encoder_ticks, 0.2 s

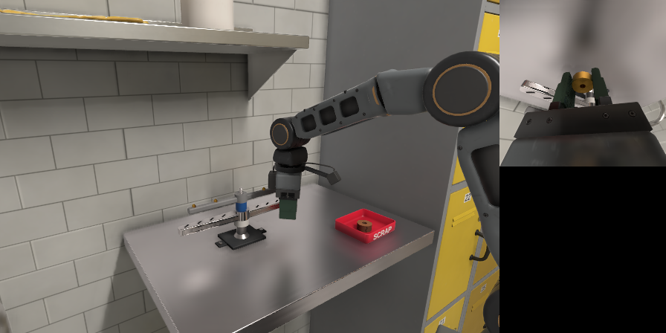R joints 7 18 96 0 66 -38, 511 -58 86, 0 0 -100, -50 86 0, 30. Torso joints 347. Base. Camera 128 520 400, 63 -72 -29, -75 -66 -1
2131,2253,3139,2048,2797,1621,30,347,0,0,2048

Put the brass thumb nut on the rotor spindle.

2125,2254,3121,2048,2815,1519,0,347,0,0,2048
